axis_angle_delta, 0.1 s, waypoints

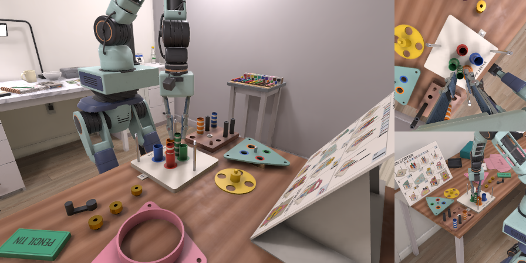R 449 -63 877, 0 0 -100, -68 -74 0, 24. Base. Camera 895 -495 1153, -59 70 -40, 76 65 2

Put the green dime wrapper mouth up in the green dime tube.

position: 0.0 0.0 -0.1; rotation: 0.10 -0.99 0.07 0.2; gripper: 1.9
base: 0.0 0.0 0.0
